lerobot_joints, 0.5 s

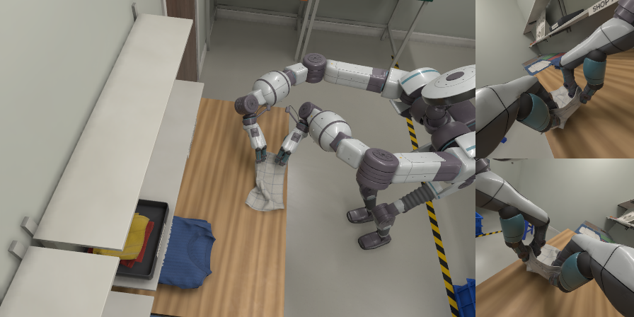R joints 118 38 -81 70 128 -72 -58, 841 -125 873, -15 20 -97, 8 98 19, 0, tips 21 49 153, 30 67 155, 6 66 153. L joints 141 6 -111 98 67 -104 147, 757 -96 874, 26 5 -96, -57 -79 -20, 0, tips 21 -50 153, 31 -67 155, 6 -66 154. Torso joints 292. Base. Camera 1257 766 2194, -19 -55 -81, -97 23 7
{"right_j1.pos": 118.0, "right_j2.pos": 38.5, "right_j3.pos": -80.9, "right_j4.pos": 70.3, "right_j5.pos": 128.1, "right_j6.pos": -72.4, "right_j7.pos": -58.5, "right_grip.pos": 0, "right_thumb_x.pos": 21.1, "right_thumb_y.pos": 49.1, "right_thumb_z.pos": 153.0, "right_index_x.pos": 30.3, "right_index_y.pos": 66.7, "right_index_z.pos": 155.4, "right_middle_x.pos": 5.9, "right_middle_y.pos": 66.1, "right_middle_z.pos": 153.5, "left_j1.pos": 140.7, "left_j2.pos": 5.7, "left_j3.pos": -111.0, "left_j4.pos": 98.4, "left_j5.pos": 66.5, "left_j6.pos": -103.5, "left_j7.pos": 146.7, "left_grip.pos": 0, "left_thumb_x.pos": 20.7, "left_thumb_y.pos": -50.4, "left_thumb_z.pos": 153.4, "left_index_x.pos": 30.5, "left_index_y.pos": -67.2, "left_index_z.pos": 155.4, "left_middle_x.pos": 5.7, "left_middle_y.pos": -65.7, "left_middle_z.pos": 154.3, "t1.pos": 291.9, "forward.pos": 0.0, "left.pos": 0.0, "turn_left.pos": 0.0}

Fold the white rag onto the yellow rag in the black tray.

{"right_j1.pos": 114.8, "right_j2.pos": 40.8, "right_j3.pos": -80.5, "right_j4.pos": 70.6, "right_j5.pos": 129.3, "right_j6.pos": -72.0, "right_j7.pos": -62.7, "right_grip.pos": 0, "right_thumb_x.pos": 22.8, "right_thumb_y.pos": 61.0, "right_thumb_z.pos": 149.0, "right_index_x.pos": 29.6, "right_index_y.pos": 56.1, "right_index_z.pos": 151.3, "right_middle_x.pos": 6.1, "right_middle_y.pos": 63.3, "right_middle_z.pos": 152.1, "left_j1.pos": 138.1, "left_j2.pos": 1.7, "left_j3.pos": -112.6, "left_j4.pos": 96.0, "left_j5.pos": 65.4, "left_j6.pos": -103.8, "left_j7.pos": 149.4, "left_grip.pos": 0, "left_thumb_x.pos": 22.4, "left_thumb_y.pos": -61.9, "left_thumb_z.pos": 149.9, "left_index_x.pos": 29.7, "left_index_y.pos": -57.7, "left_index_z.pos": 152.0, "left_middle_x.pos": 6.4, "left_middle_y.pos": -62.1, "left_middle_z.pos": 153.0, "t1.pos": 292.6, "forward.pos": 0.1, "left.pos": 0.1, "turn_left.pos": 0.0}
